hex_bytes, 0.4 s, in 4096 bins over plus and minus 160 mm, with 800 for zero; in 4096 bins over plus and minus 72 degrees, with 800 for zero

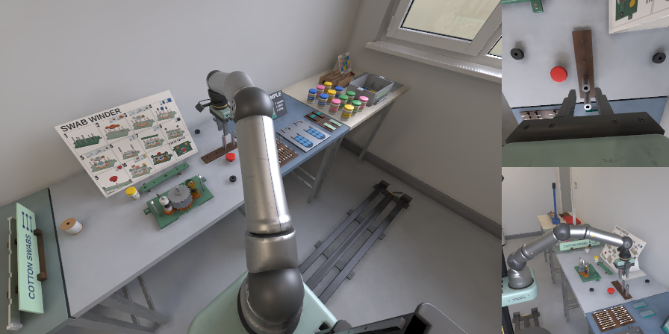R -127 553 742, 0 100 0, -63 0 77, 35. Base. Camera 675, 0 73 68, 100 0 0

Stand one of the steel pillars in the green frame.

7FA80684A800800800B49800800800
